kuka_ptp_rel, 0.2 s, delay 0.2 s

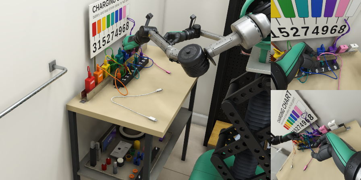R joints 9 13 14 83 90 -68 -2, 504 -192 100, 0 98 -21, 100 -1 -1, 14, tips 15 26 124, 16 67 126, 6 44 74, -10 40 66, -21 39 60. L joints 53 28 -58 82 43 -45 68, 617 14 118, 5 -61 -79, -99 -13 3, 4, tips 12 -34 125, 15 -60 127, 6 -46 62, -10 -43 56, -22 -42 51. Torso joints 309. Base. Camera 28 1398 744, 33 -80 -50, -92 -40 4

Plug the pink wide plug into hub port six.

R: PTP_REL {A1 0.04, A2 0.01, A3 0.01, A4 -0.07, A5 0.02, A6 -0.02, A7 -0.03}
R: GRIP(13.6)
L: PTP_REL {A1 -2.43, A2 2.84, A3 0.14, A4 6.63, A5 -0.78, A6 -1.05, A7 0.99}
L: GRIP(0.0)
L: SET_thumb({thumb_x -1.4, thumb_y -0.1, thumb_z 0.0})
